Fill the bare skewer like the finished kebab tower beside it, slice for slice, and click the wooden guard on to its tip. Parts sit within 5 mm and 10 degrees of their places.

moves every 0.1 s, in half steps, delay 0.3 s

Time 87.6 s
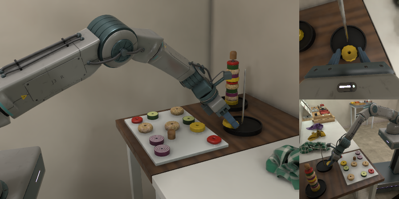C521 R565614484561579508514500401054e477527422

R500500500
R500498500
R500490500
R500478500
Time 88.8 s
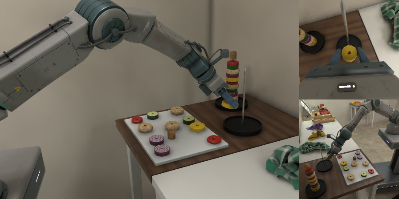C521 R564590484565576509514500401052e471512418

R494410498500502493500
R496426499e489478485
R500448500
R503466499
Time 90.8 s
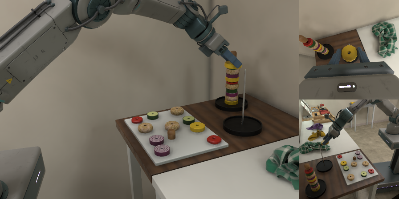C521 R569562485570571509513500401052e469508416

R509508501
R503514499
R501522498
R501536498
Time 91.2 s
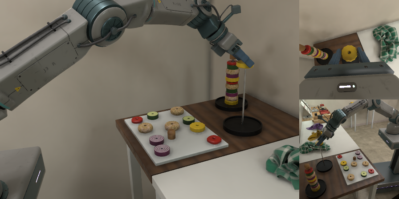C521 R576563486570571509513500401052e472515419

R500552500
R499576502
R497594501
R498606499
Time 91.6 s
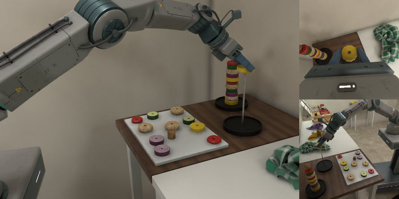C521 R576569486570571509513500401052e473517419

R498610499
R500608500
R500602500
R498590499
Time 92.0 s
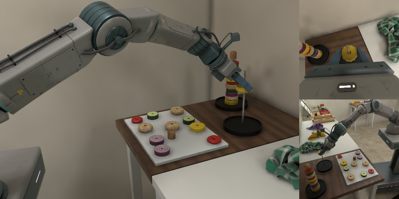C521 R576589486570571509513500401052e475523422

R498572499500498500500
R500548500
R500528500
R500512500
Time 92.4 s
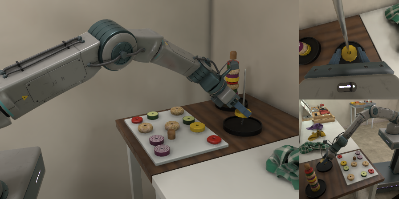C521 R576609486570571509513500401052e476533425

hold
R498500499
R498500499
R500500500500500500517
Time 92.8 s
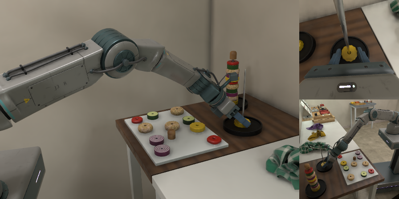C521 R576615486570571510514500401052e477535426

hold
hold
hold
R498498499
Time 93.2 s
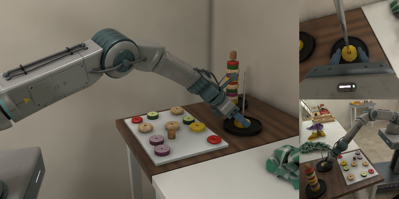C521 R576615486570571510514500401069e477535426

R491492499e502488494
R481484499
R464470502
R444462510
R424458526500502500500
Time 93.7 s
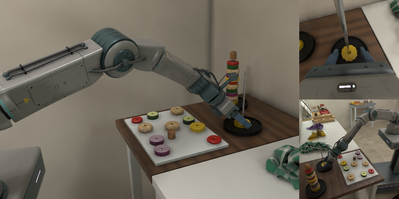C521 R575614486570571510514500401069e476532425

R414462538
R410470550500504500500
R411480556500506500500
R412488561500506500500
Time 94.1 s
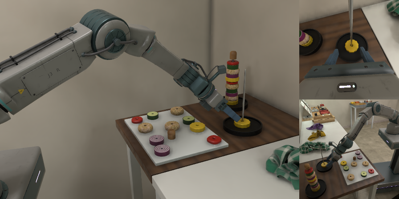C521 R562606489570571509513500401069e468519428

R414494565499506502500
R418500567500508500500
R422506568500508500500
R430508564
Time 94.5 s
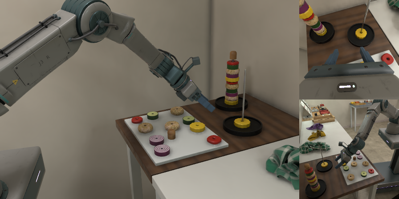C521 R543602501571571507510500400069e459515436

R439510553500502500500
R458510537500502500500
R475508522
R490504510
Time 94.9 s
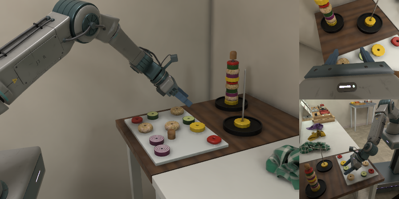C521 R527604515571571504506500400069e452518445

hold
hold
hold
R501508498500500500497
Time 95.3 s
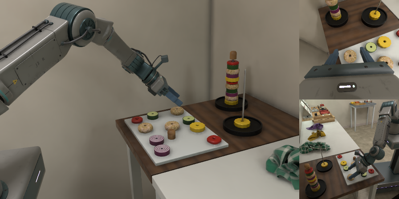C521 R523605519571571503505500400069e450520447

R501518498500500500496
R500534500
R498542499500500500497
R498540499
R500526500500500500497
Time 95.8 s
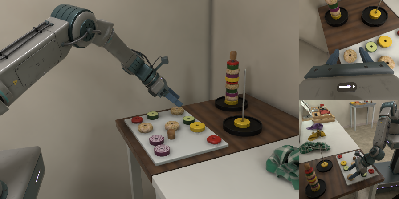C521 R523608519571571503505500400065e450522448

R501512498
R501502498500500500497
hold
R500498500500500500497
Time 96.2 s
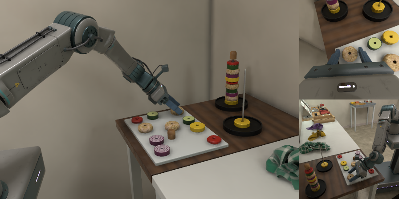C521 R523615519570571503504500400059e451526449

hold
R500500500500500500497
hold
R500498500500500500497
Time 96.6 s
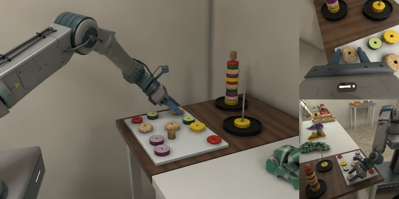C521 R523615519570571503504500400053e451526449

R501490498
R502476497
R508454488e505468479
R513434477e507452468
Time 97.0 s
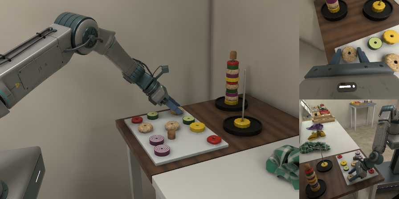C521 R523615519570571503505500400050e451525449

R524420465500498500500e509440458
R533414455
R542416446500496500500
R545420441500496500500
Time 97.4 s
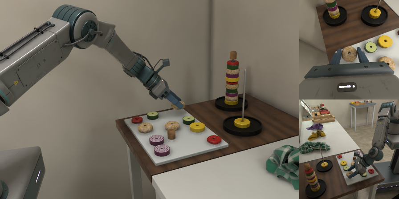C521 R525604516571571503505500400049e452516443

R549424439500494500500
R553428440500494500500
R559432439500496500500
R561434440500496500500
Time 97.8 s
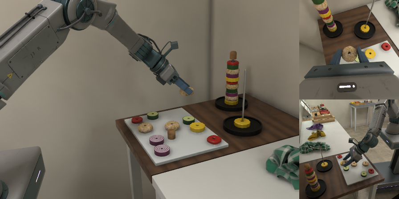C521 R534587505571571505508500400049e454504432

R567436441500496500500
R571440446500496500500
R571452459
R565464472500498500500
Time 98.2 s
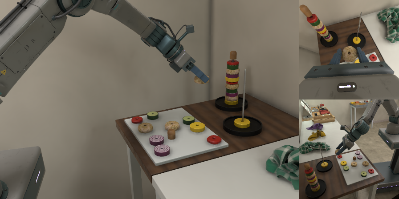C521 R546572492570571508511500401049e457497420

R549478485
R533488494
R514494500
R504498501
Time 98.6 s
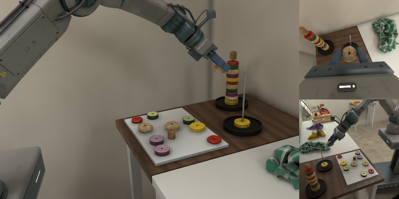C521 R560563484570571509513500401049e463499415

hold
hold
R511500502
R527500504
